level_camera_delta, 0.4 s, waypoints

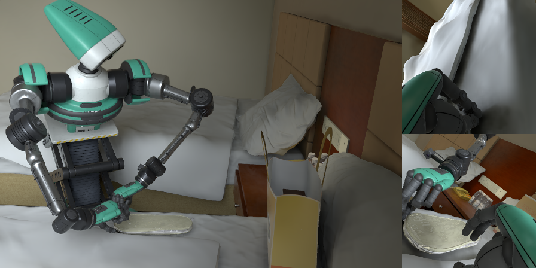R -234 741 1156, 38 82 43, 55 -57 61, 40, tips 15 19 124, 24 74 125, 6 74 125, -10 40 66, -22 39 59. L -259 802 1306, -12 95 -29, 88 24 41, 0, tips 14 -40 125, 23 -45 124, 9 -51 127, -10 -40 64, -22 -39 58. Camera 819, 2 34 94, 100 -5 0

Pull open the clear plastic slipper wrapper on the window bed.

R500500500500500500501t500500500i500500500m500500500r500500500l500500499 L502495508500502500500t506460477i494516492m495523485r500500496l501499497
